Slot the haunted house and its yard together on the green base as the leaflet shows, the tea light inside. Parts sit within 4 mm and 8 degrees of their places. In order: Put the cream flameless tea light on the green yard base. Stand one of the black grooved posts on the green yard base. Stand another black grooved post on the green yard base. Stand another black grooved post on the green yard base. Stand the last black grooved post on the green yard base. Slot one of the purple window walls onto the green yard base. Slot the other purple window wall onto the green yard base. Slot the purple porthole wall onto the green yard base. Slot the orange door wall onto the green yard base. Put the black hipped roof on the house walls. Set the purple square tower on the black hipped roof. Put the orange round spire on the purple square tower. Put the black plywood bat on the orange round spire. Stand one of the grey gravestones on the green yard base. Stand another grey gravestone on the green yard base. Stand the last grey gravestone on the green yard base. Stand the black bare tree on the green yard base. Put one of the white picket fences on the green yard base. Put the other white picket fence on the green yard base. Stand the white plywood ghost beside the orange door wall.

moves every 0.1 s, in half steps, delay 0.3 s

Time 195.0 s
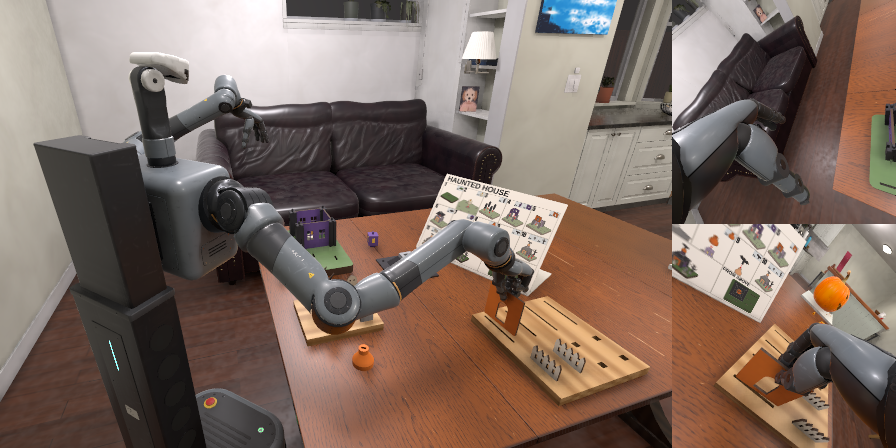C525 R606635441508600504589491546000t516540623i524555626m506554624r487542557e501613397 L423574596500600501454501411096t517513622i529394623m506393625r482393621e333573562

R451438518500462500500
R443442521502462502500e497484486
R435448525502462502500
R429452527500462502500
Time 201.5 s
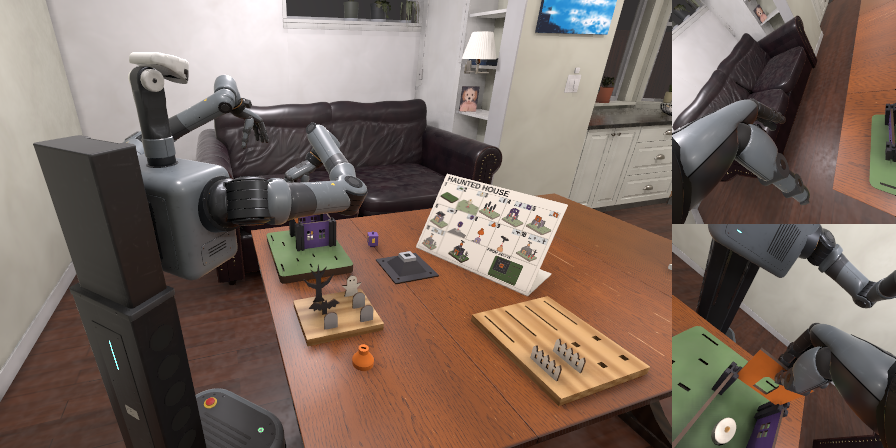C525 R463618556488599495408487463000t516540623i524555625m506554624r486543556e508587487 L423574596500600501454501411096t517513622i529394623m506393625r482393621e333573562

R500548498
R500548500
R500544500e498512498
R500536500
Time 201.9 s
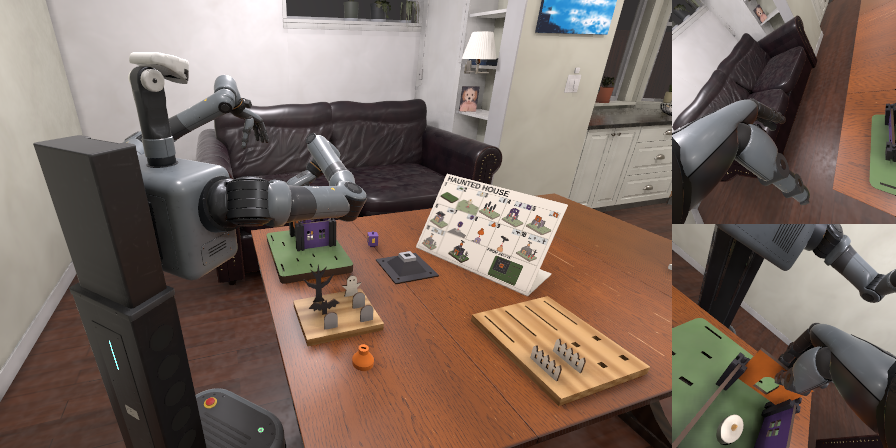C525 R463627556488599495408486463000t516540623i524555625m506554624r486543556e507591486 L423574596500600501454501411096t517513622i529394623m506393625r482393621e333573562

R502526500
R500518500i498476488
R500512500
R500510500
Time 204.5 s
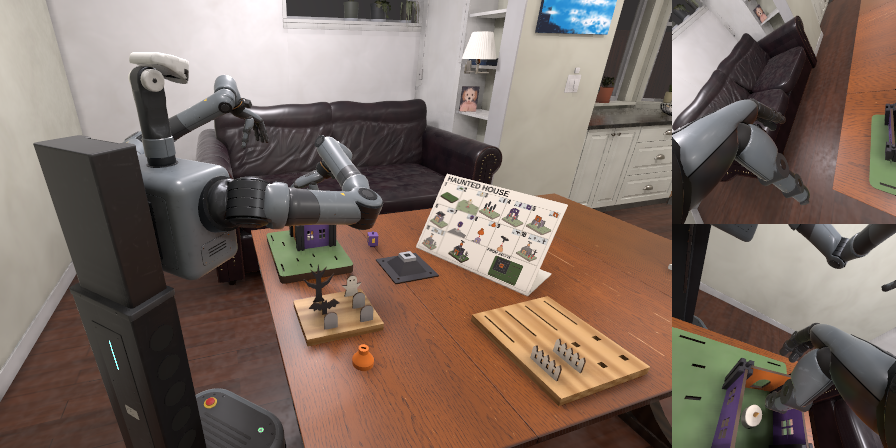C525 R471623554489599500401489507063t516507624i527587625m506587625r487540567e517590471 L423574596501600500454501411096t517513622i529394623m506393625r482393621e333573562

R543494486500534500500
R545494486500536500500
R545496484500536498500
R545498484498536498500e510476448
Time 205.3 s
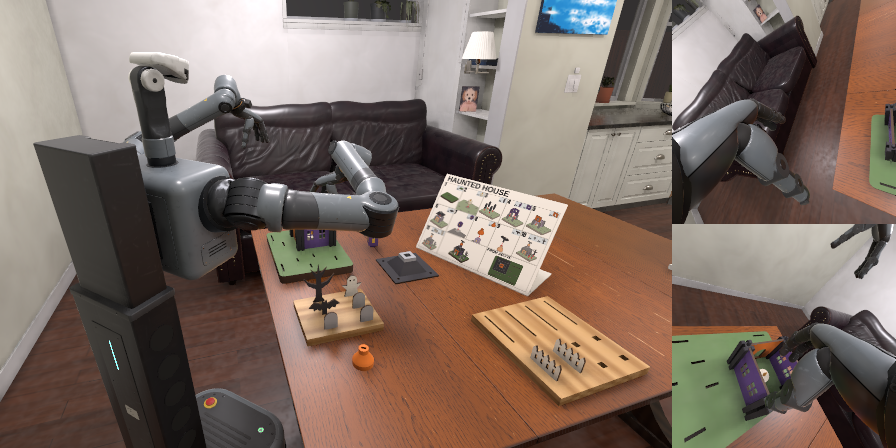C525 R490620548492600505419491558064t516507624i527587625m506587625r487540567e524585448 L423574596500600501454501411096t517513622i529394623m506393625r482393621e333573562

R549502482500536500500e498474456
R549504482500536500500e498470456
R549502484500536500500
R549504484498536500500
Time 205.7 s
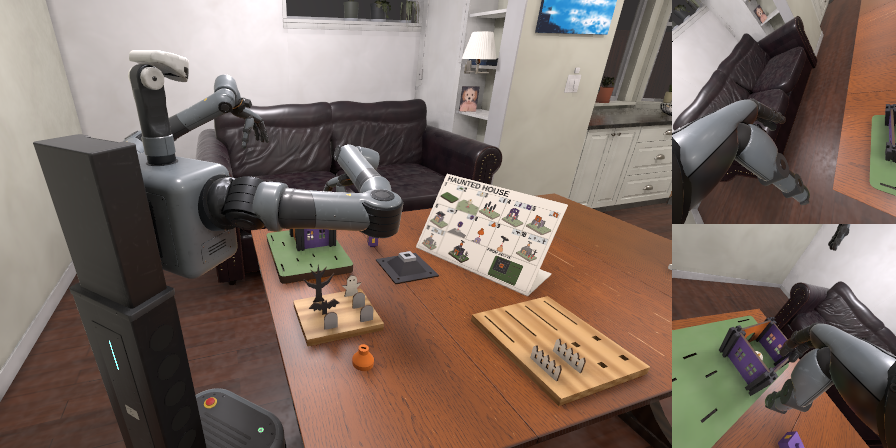C525 R500620545494600506438492578064t516507624i527587625m506587625r487540567e525580438 L423574596500600501454501411096t517513622i529394623m506393625r482393621e333572562

R549504484498536498500
R549506484500536498500
R549506484500538500500
R549506484500538500500
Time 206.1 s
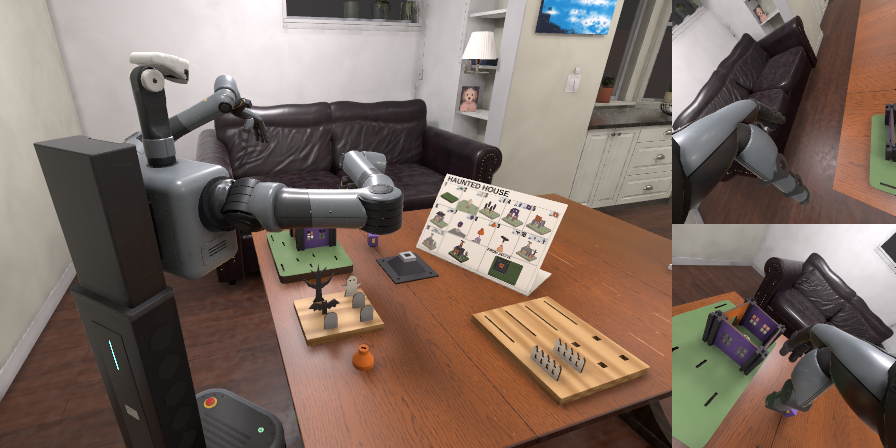C525 R511621541496600506461493592064t516507624i527587625m506587625r487540567e524573429 L423574596500600501454501411096t517513622i529394623m506393625r482393621e333573562

R549508484498536500500
R549510484498536498500
R547510484500536498500
R547510484500536500500
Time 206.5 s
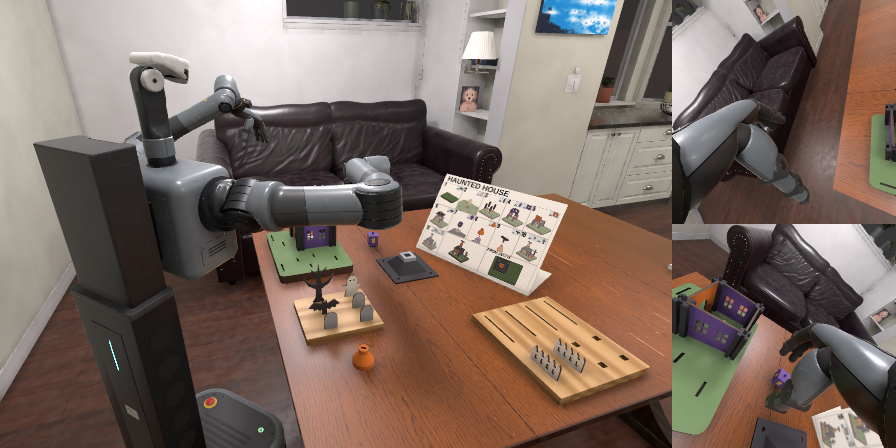C525 R522623538498600506488493599064t516507624i527587625m506587625r487540567e522568422 L423574596500600501454501411096t517513622i529394623m506393625r482393621e333573562

R545512484498536500500
R545512486498536500500
R545514486500536500500
R545516486500536500500
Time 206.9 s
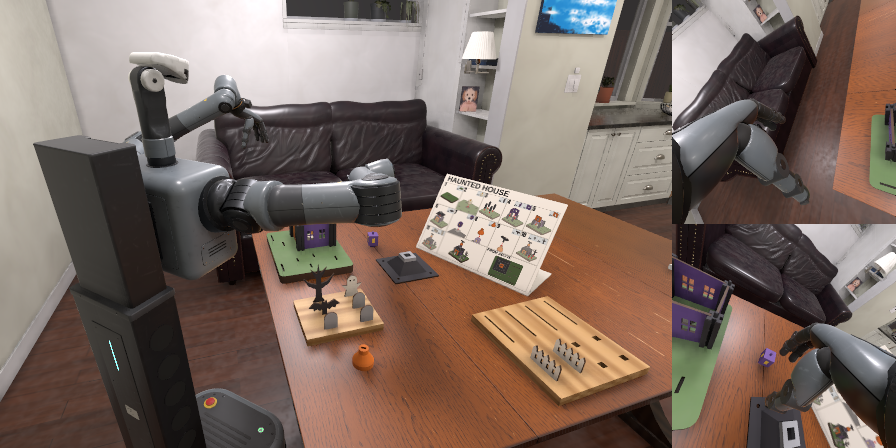C525 R532625534500600505515495599064t516507624i527587625m506587625r487540567e520565419 L423574596500600501454501411096t517513622i529394623m506393625r482393621e333573562

R545516484498536500500
R543518486498536500500
R539518488500536500500
R539520488500538500500
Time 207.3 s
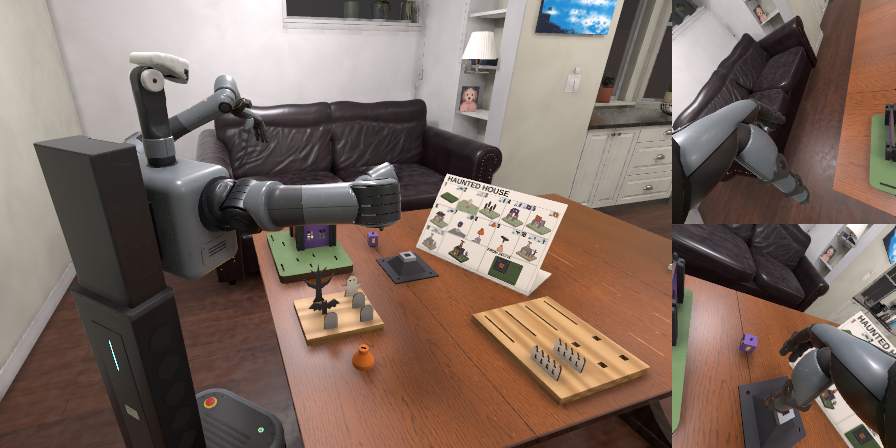C525 R542628531501600504542496591064t516507624i527587625m506587625r487540567e520565418 L423574596500600501454501411096t517513622i529394623m506393625r482393621e333573562

R537522488498538500500
R535524490498536500500
R532524491500536498500
R526528491500536500500
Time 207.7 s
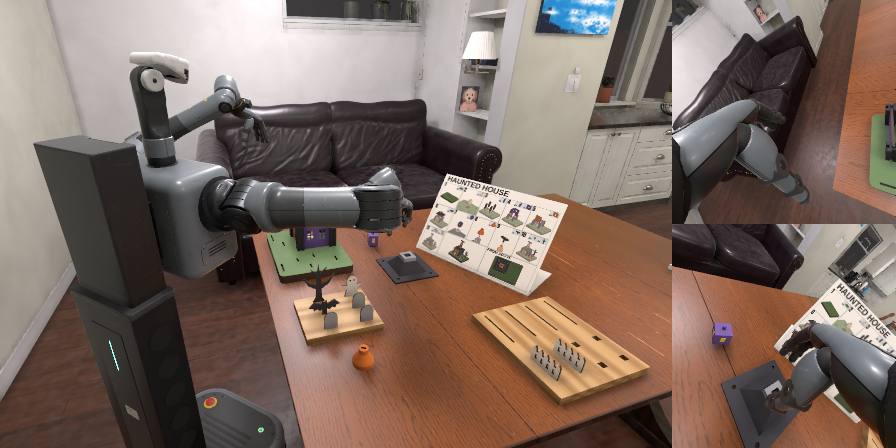C525 R551632528502600503565497576064t516507624i527587625m506587625r487540567e521569419 L423574596500600501454501411096t517513622i529394623m506393625r482393621e333573562

R522530491498536500500e507528518
R520530493498536500500e507528524
R514532497500536500500
R508536498500534500500
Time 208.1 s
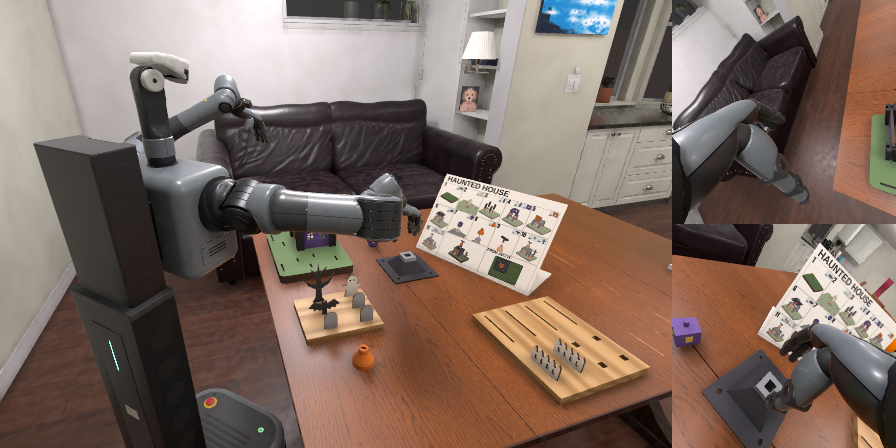C525 R557638526502600501583497556064t516507624i527587625m506587625r487540567e522575421 L423574596500600501454501411096t517513622i529394623m506393625r482393621e333573562

R504536498500522500500
R502530500500508500500
R500520500
hold
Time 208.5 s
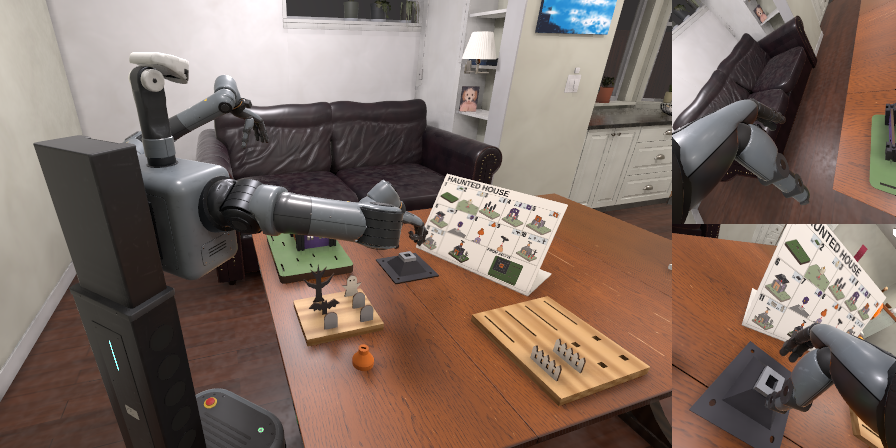C525 R560645525502600500594498533064t516507624i527587625m506587625r487540567e523582426 L423574596500600501454501411096t517513622i529394623m506393625r482393621e333573562

hold
hold
R500508494t500504500i500496500m500496500
R500516490t501508500r500500499
R500520492t500501500i500498500m500498500r500499500
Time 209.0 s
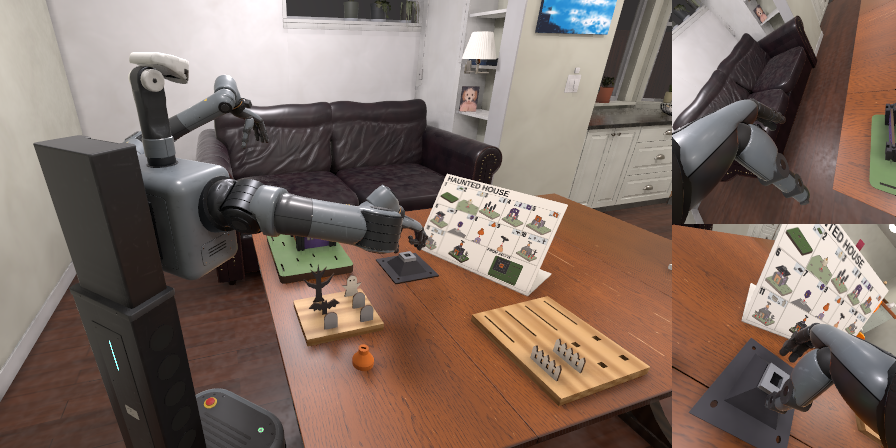C525 R560649525502600500595498531064t516507624i527587625m506587625r487540567e523585427 L423574596500600501454501411096t517513622i529394623m506393625r482393621e333573562

R500522498t500505500i500497500m500496500r500500499
R500524500t500499500i500499500m500499500r500500501
R500522500
R500514500i500501500m500501500
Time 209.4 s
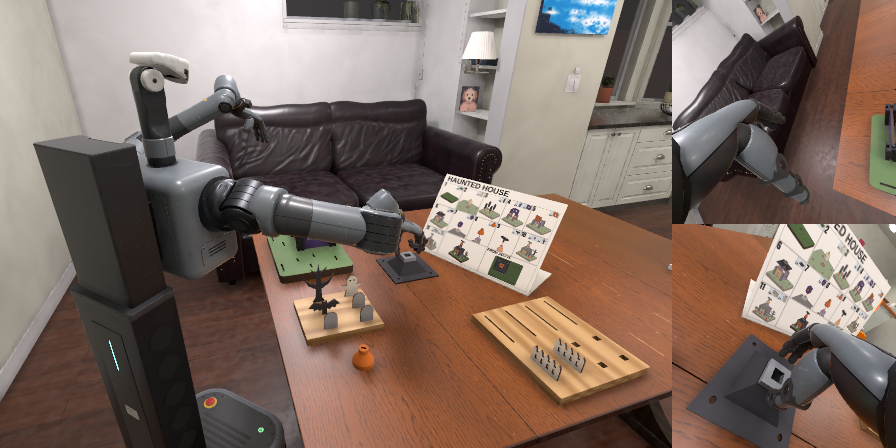C525 R560652524503600500595498531056t517511624i527583625m506584625r487540566e523585427 L423574596500600501454501411096t517513622i529394623m506393625r482393621e333573562

hold
hold
hold
Rt500505500i500495500m500495500
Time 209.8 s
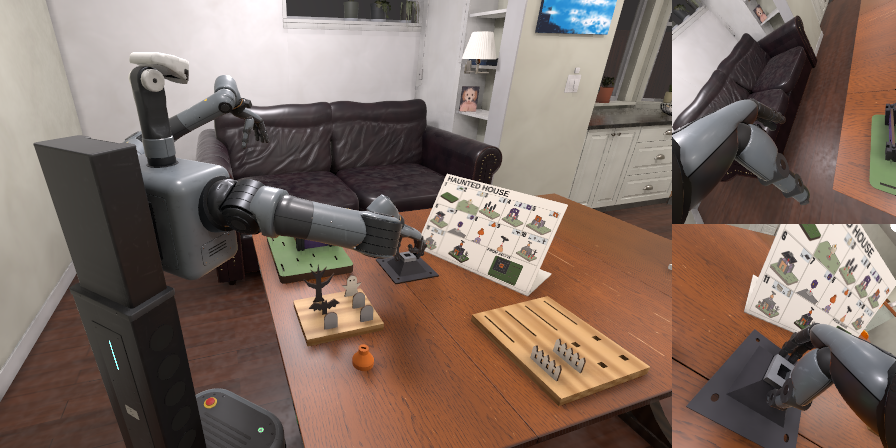C525 R560656524502600500595498531055t517511624i527583625m506583625r487540567e523588427 L423574596500600501454501411096t517513622i529394623m506393625r482393621e333573562

hold
Ri500495500m500495500
Rt500504500i500495500m500495500
Rt500504500i500495500m500495500
Rt500504500i500495500m500495500
Rt500506499i500497500m500497499r500500499
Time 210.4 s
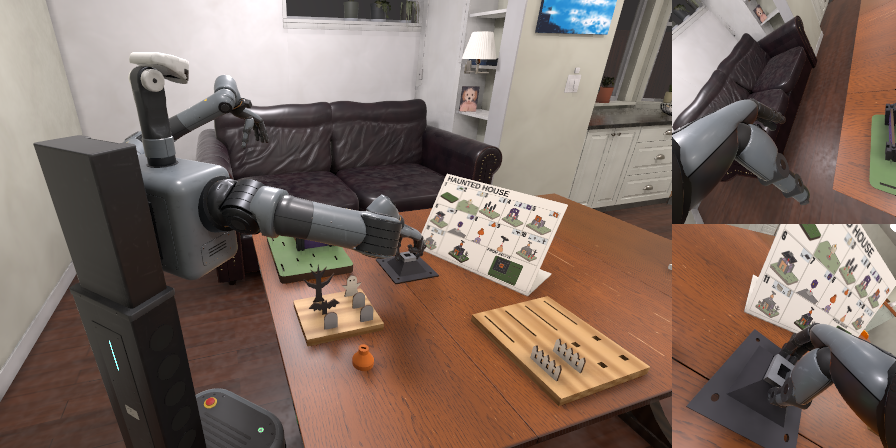C525 R560656524502600500595498531046t517515624i526578625m506578625r487540567e523588427 L423574596500600501454501411096t517513622i529394623m506393625r482393621e333573562

Rt502521495i499491498m500491497r500500497
Rt503534490i499484496m500485495
Rt504536488i499482495m500483494r500500497
Rt504537487i498480495m500480493r500500497
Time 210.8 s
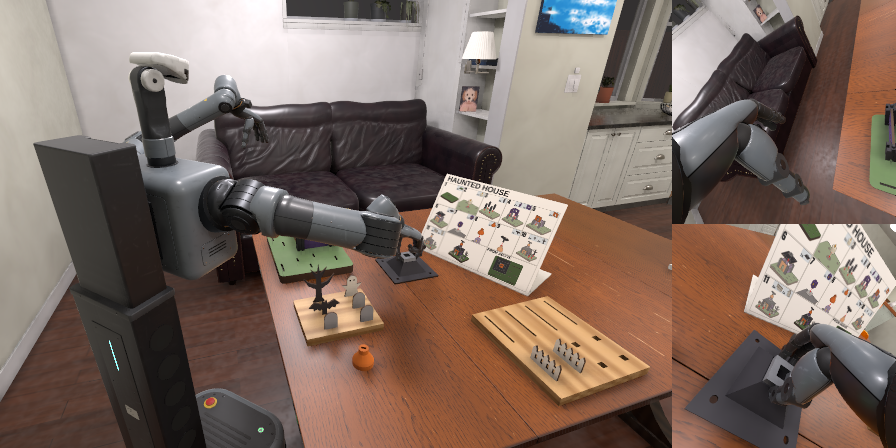C525 R560656524502600500595498531041t517517624i526575625m506574625r487540567e523588427 L423574596500600501454501411096t517513622i529394623m506393625r482393621e333573562

Rr500500497
Rr500500497
Rr500500497
hold
R500492500r500501497
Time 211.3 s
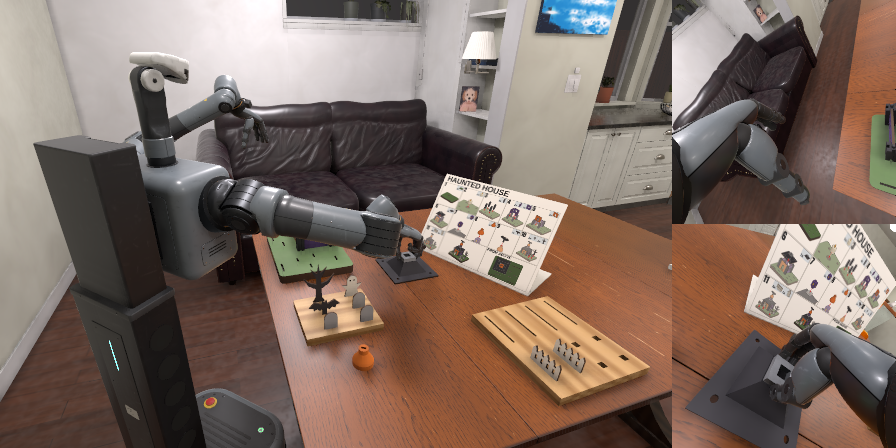C525 R560656524503600500595497531038t517520623i526574625m506574625r487540562e523588427 L423574596500600501454501411096t517513622i529394623m506393625r482393621e333573562

R500480500
R498460502500494500500
R496442504500484500500r500501499
R486426507500474500500
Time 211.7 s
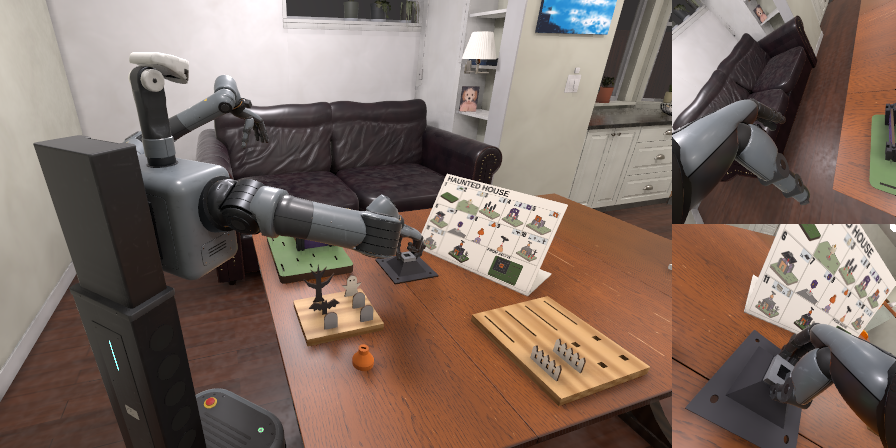C525 R560656524503600500595498531038t517520623i526574625m506574625r487541559e523588427 L423574596500600501454501411096t517513622i529394623m506393625r482393621e333573562

R473418511500468500500
R461418516500464500500
R449422524500462500500
R439428529500462500500
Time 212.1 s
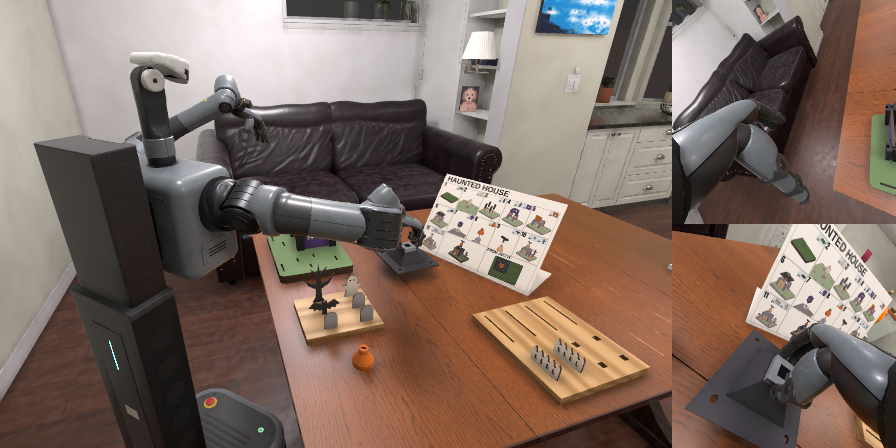C525 R559645525502600501591498541038t516520623i526574625m506574625r487542557e523581424 L423574596500600501454501411096t517513622i529394623m506393625r482393621e333573562

R430436533500464500500e498470502
R422442535500464502500
R416448538500462502500
R412454540500462500500
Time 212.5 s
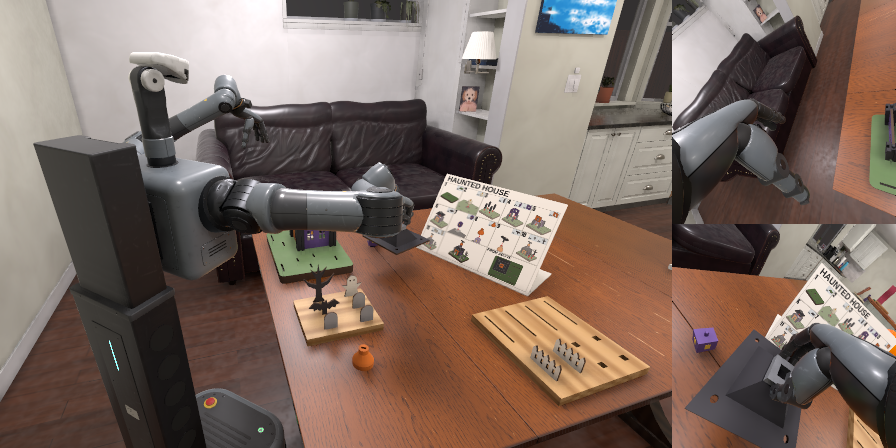C525 R549628530502600501576497565038t516520623i526574625m506574625r487542557e522572422 L423574596500600501454501411096t517513622i529394623m506393625r482393621e333573562

R412460540500464500500
R408464540500464502500
R408466540500462502500
R408472540500462500500
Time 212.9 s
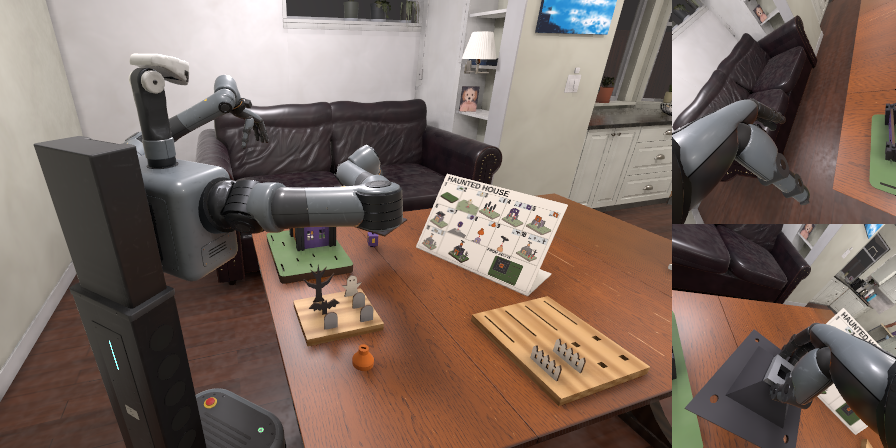C525 R531617538502600502555497583038t516520623i526574625m506574625r487542557e523570425 L423574596500600501454501411096t517513622i529394623m506393625r482393621e334573562

R410478540500464500500
R408482540500464500500
R412486538502464500500e499518558
R412494536500462502500e497512558
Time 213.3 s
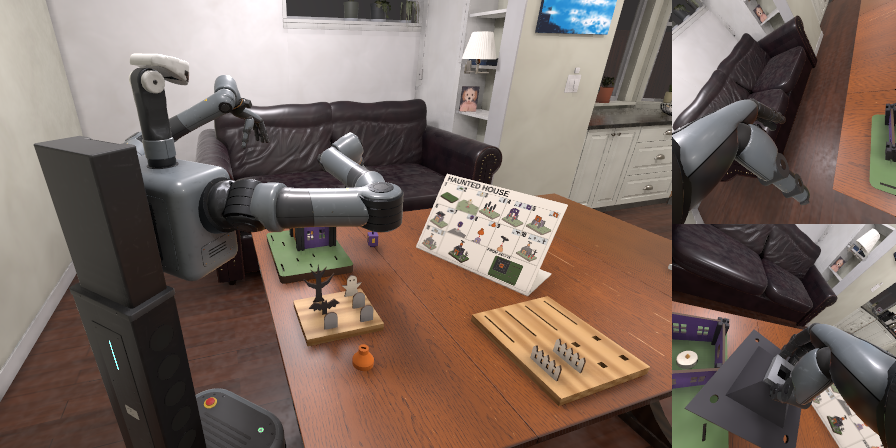C525 R512610547501600502530498595038t516520623i526574625m506574625r487542557e524574434 L423574596500600501454501411096t517513622i529394623m506393625r482393621e334573562

R418502534500464502500
R424510533500464500500
R435516531502462500500
R451528522500466502500
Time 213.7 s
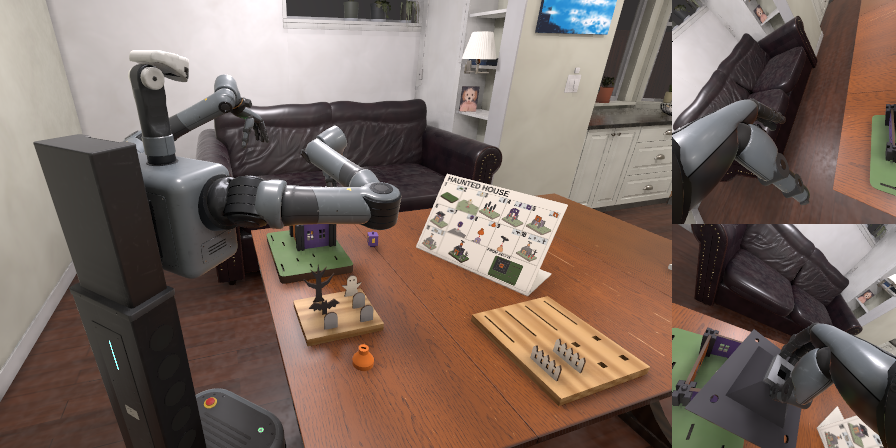C525 R492607555500600502503498600038t516520623i526574625m506574625r487542557e525578447 L423574596501600501454501411096t517513622i529394623m506393625r482393621e333572562

R469536513502472502500
R484540503502480500500
R496532500
R500518500
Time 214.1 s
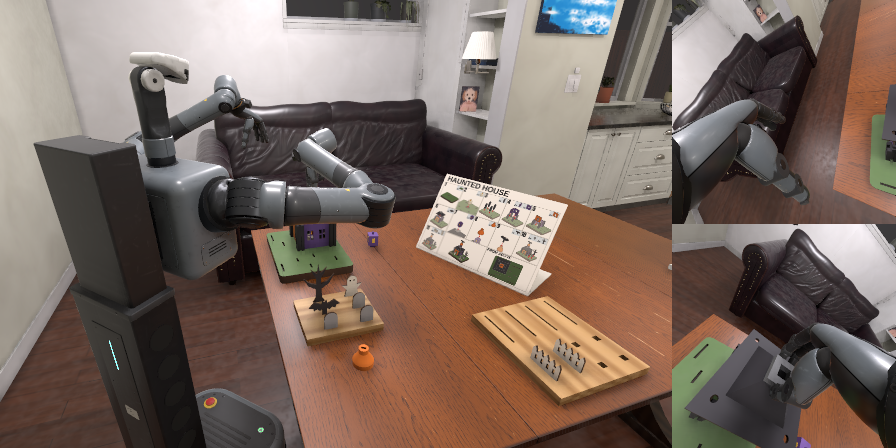C525 R478611562499600502476498597038t516520623i526574625m506574625r487542557e523583457 L423574596500600501454501411096t517513622i529394623m506393625r482393621e333573562

R500508500
hold
hold
R502500494
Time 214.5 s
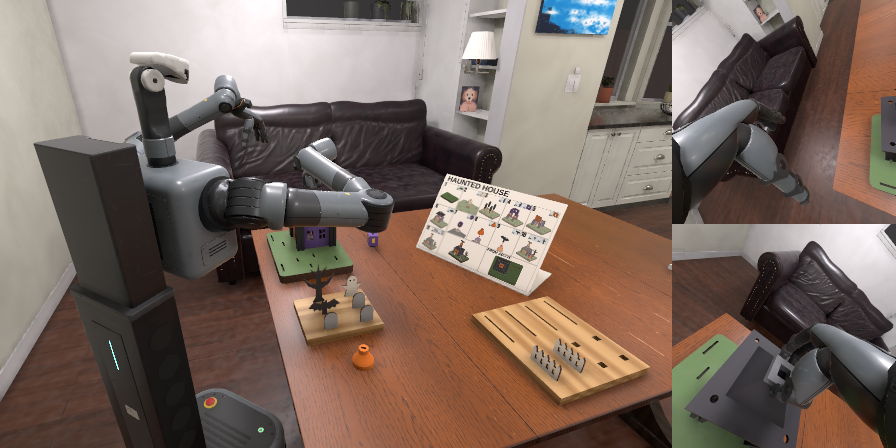C525 R476618562499600502468497595038t516520623i526574625m506574625r487542557e522586457 L423574596500600501454501411096t517513622i529394623m506393625r482393621e333573562

R502504492
R502508494
R500510498
R500512500
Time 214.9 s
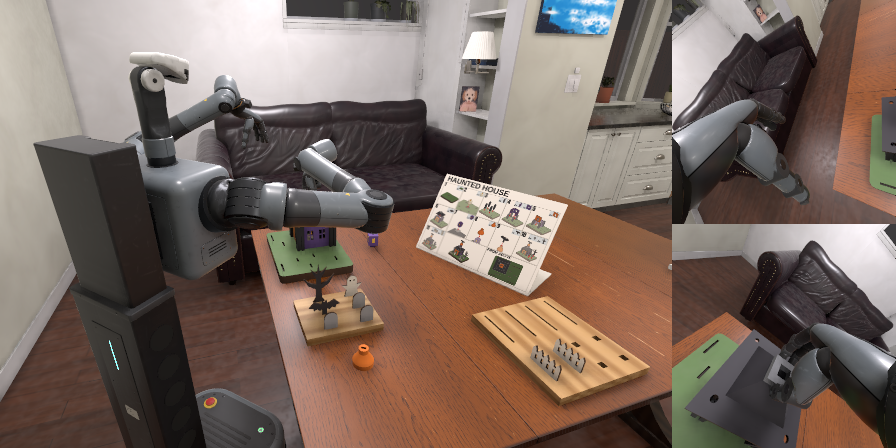C525 R477619561499600502468497595038t516520623i526574625m506574625r487542557e522586457 L423574596500600501454501411096t517513622i529394623m506393625r482393621e333573562

R500510500
R500506498
hold
hold
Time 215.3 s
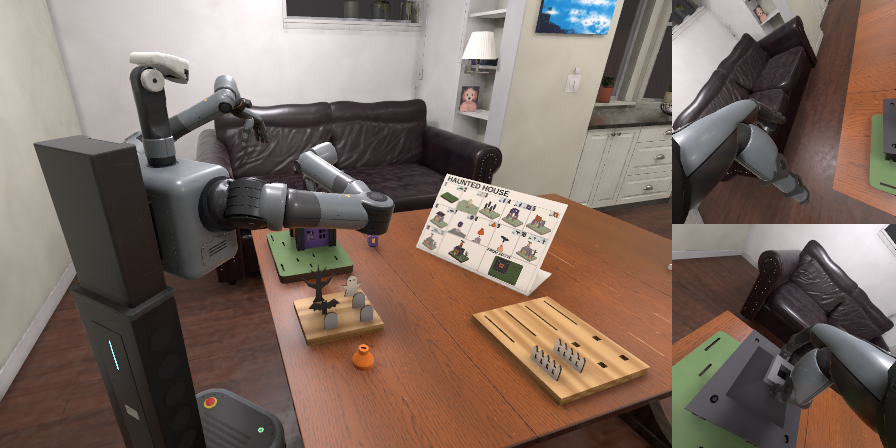C525 R477621561499600502468497595038t516520623i526574625m506574625r487542557e522587456 L423574596500600501454501411096t517513622i529394623m506393625r482393621e333573562

hold
R500502500
R500506500t506536488r500501500
R500508500
R500508500
hold
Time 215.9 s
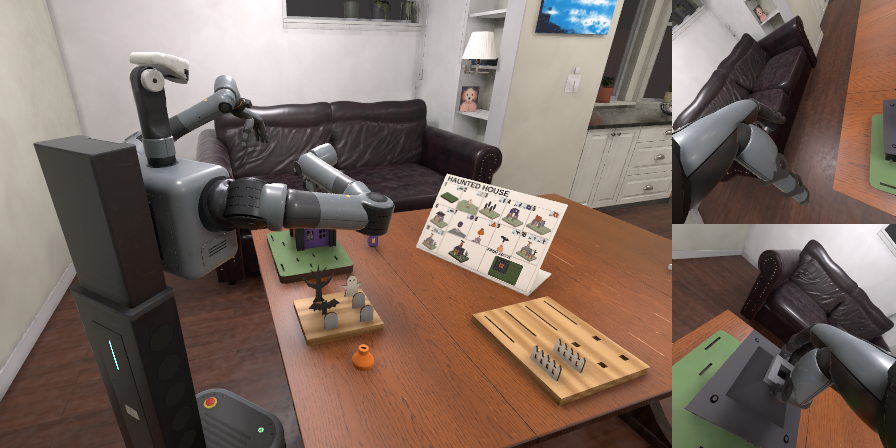C525 R477622561499600503468497595038t516520623i526574625m506574625r487542557e522588456 L423574596500600501454501411096t517513622i529394623m506393625r482393621e333573562

R500502500498502500500
hold
hold
Rt503528492i499485496m500485495
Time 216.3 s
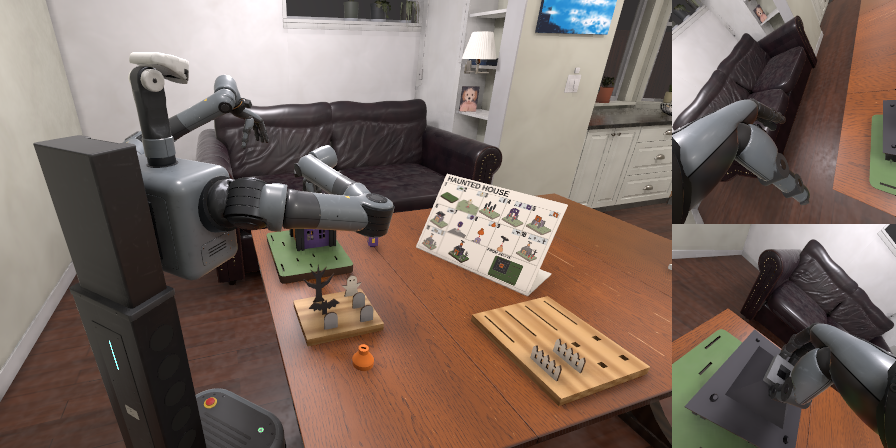C525 R477623561499600503468497595038t517520624i526574625m506574625r486543557e522588455 L423574596500600501454501411096t517513622i529394623m506393625r482393621e333573562

R500500500t501510498i500495499m500495498
Rt500499500i500501500m500501500
Rt500499500i500501500
Rt500499500i500502500m500502500
R500496500t500499500i500502500m500502500
R500488500t501494500i501505500m500506500r500499501
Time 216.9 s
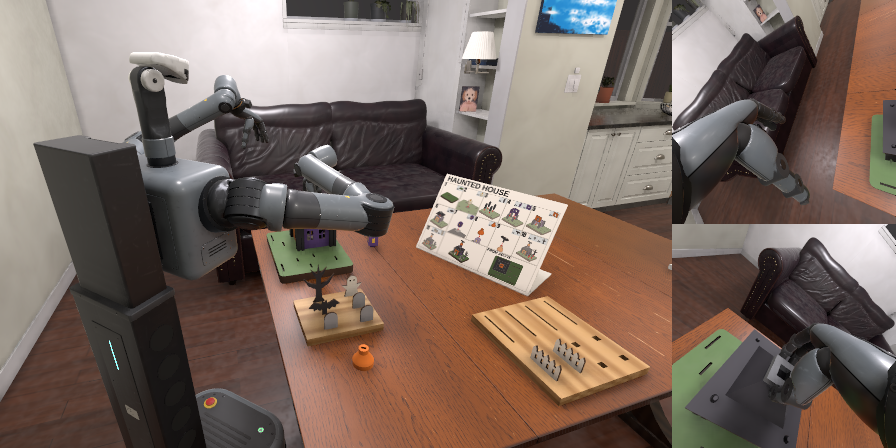C525 R477623561499600502469498595041t517518624i526575625m506575624r486543557e522588456 L423574596500600501454501411096t517513622i529394623m506393625r482393621e333573562

R502478500t500489500i501510500m500510500r500499505
R510466500500502500500t500491500r500497507
R522462501500504500500i500505500m500504500r500498507
R552476502502508500500t500499500i500501500r500499505
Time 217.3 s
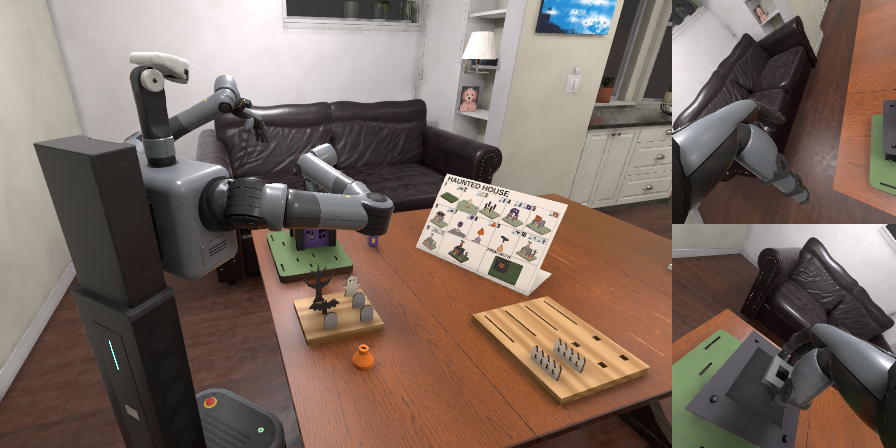C525 R477622561499600502469498595049t517514624i527579625m506580625r487542557e522588456 L423574596500600501454501411096t517513622i529394623m506393625r482393621e333573562

R580496504502510500500
R594512502500510500500
R598518504500508500500r500500501
R598526506500508500500
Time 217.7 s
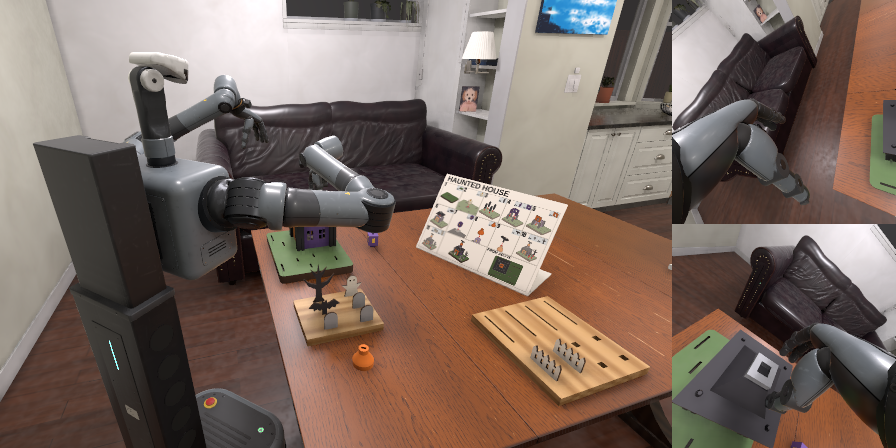C525 R485616562499600503473497596063t517507624i527586625m506586625r487540565e523585455 L423574596501600501454501411096t517513622i529394623m506393625r482393621e333573562

R596530508500510500500e503496488
R594536508502510500500e500504492
R588542508502508500500e498512498
R584550506502508498500
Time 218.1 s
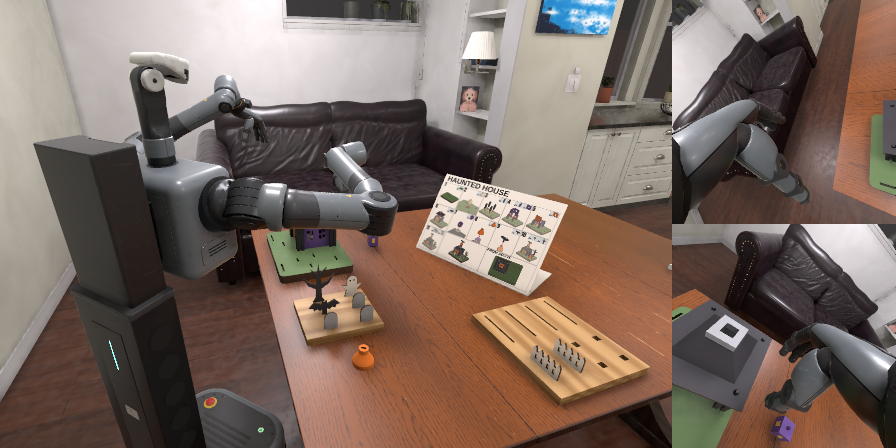C525 R506621563498600502479497598063t517507624i527586625m506586625r487540567e524585450 L423574596500600501454501411096t517513622i529394623m506393625r482393621e333573562

R578556505500510498500
R564560505500510500500
R548562504502508500500
R530558501502506498500
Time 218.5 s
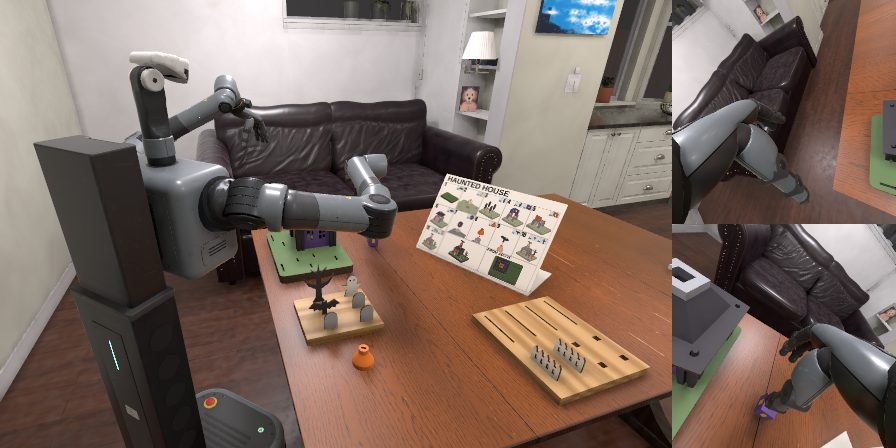C525 R524630564499600504486496599063t517507624i527586625m506586625r487540567e524587450 L423574596500600501454501411096t517513622i529394623m506393625r482393621e333573562

R514552501500506498500
R506544498
R500532500
R500516500
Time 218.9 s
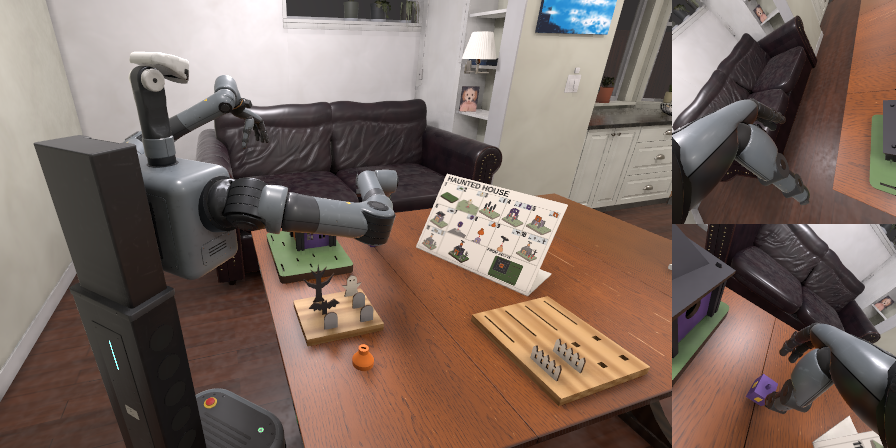C525 R534643565499600504491496600063t517507624i527586625m506586625r487540567e522592451 L423574596500600501454501411096t517513622i529394623m506393625r482393621e333573562

hold
hold
hold
R502508496t500505500i500495500m500495500
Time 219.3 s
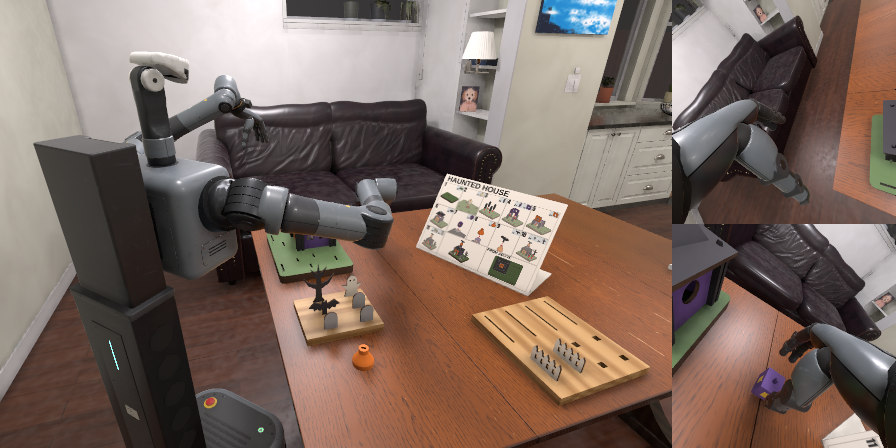C525 R534649565499600504492496600063t517507624i527586625m506586625r487540567e522595452 L423574596500600501454501411096t517513622i529394623m506393625r482393621e333573562

R502516492502502500500
R502526492t500505500i500495500m500495500
R502530498t500499500i500499500m500499500
R500534500t500509499i500496499m500496499r500500499
R498532500t500501500i500498500m500499500r500501500
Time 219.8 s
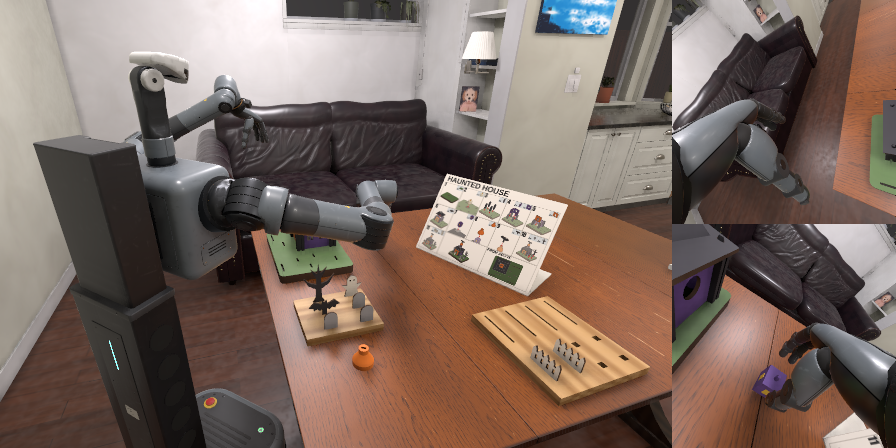C525 R534651564499600504493496600056t517510624i527583625m506582625r487540567e522595450 L423574596500600501454501411096t517513622i529394623m506393625r482393621e333573562

R498520500t500506500i500497500m500497500r500500499
Rt500499500i500500501m500500501r500500501
hold
Ri500501500m500501500
